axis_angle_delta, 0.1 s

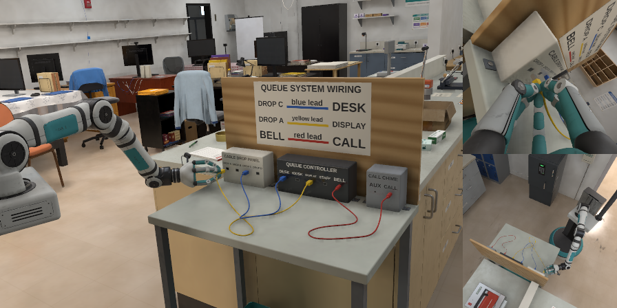R 822 176 920, 87 -50 -2, -50 -87 0, 7, tips 0 -10 145, 12 -4 146, 9 8 146, -9 8 146, -12 -4 147. Base. Camera -31 -1249 1467, 52 81 -28, 82 -56 -7

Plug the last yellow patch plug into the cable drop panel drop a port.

position: 0.1 0.1 0.0; gripper: 0.0; thumb: 0.0 0.5 -0.3; index: -1.0 0.3 -0.5; middle: -0.8 -0.7 -0.6; ring: 0.9 -0.8 -0.7; little: 1.2 0.5 -0.8
base: 0.0 0.0 0.0
